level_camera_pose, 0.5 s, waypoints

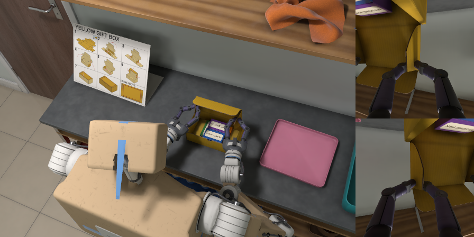R 98 1244 807, 20 0 98, -98 0 20, 0, tips 0 -5 145, 0 10 146. L -72 1246 885, 63 1 78, -78 0 63, 0, tips 0 6 145, 0 -9 146. Base. Camera 1397, -9 83 56, 99 11 0
R525811452520500598402500520000t500500500i500500500 L482811471563501578422500563000t500500500i500500500 B500500500

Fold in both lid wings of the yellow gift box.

R520817442519501598402500519000t500510496i500482491 L477818462563501578422500563000t500490496i500517491
